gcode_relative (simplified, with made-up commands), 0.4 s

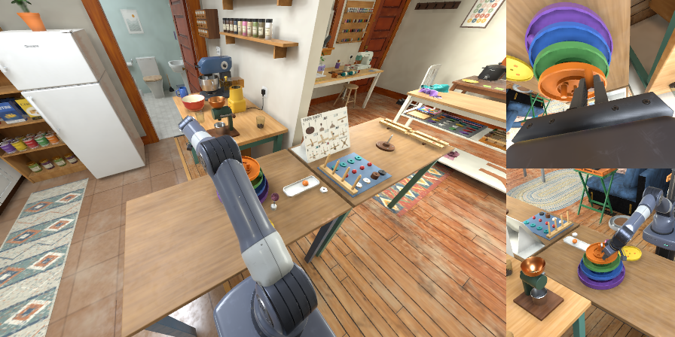R 680 -82 215, -8 -49 -87, 99 -15 -1, 14. Base. Head -30 42. Camera 15 113 749, 64 -37 -67, -49 -87 0

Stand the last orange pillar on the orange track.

G91 G1 X-34.1 Y-64.6 Z-2.2 A-0.1 B0.0 C-11.1 S0.4
